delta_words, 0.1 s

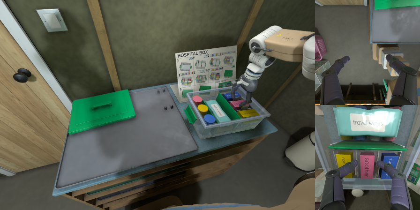R 414 470 485, 3 100 1, -20 0 98, 46, tips 0 -31 146, 0 31 147. L -440 215 142, 0 100 0, 95 0 31, 91, tips 0 54 146, 0 -53 147. Base. Head -18 46. Camera 600, 0 72 69, 100 0 0

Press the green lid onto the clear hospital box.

R left 8 up 17 away 2 ccw 2 close 1t500500500i500500500 L right 0 tipaway 0 open 1t500501500i500500500 B500500500
